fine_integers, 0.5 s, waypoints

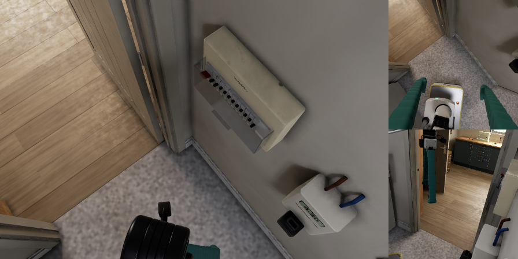R 547 -66 1229, 0 0 -100, 0 -100 0, 190. Camera 555 -128 2183, 34 5 -94, 12 -99 -1
54652,-6561,122907,31415,0,0,19000

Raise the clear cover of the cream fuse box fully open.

57718,-7041,122555,30623,-752,2532,15000
